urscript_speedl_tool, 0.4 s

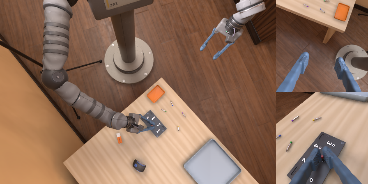R 82 1012 -41, 77 62 -13, -16 -1 -99, 5. L 354 807 326, -25 91 -34, -80 0 59, 60. Camera 1053, 0 99 15, 100 0 0

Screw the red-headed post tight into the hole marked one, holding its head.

speedl(in_tool([0.001, 0.001, 0.000, -1.04, 0.01, 0.82]), a=5) # right
rq_move(255) # right
speedl(in_tool([0.000, 0.000, 0.000, 0.00, 0.00, 0.00]), a=5) # left
rq_move(132) # left
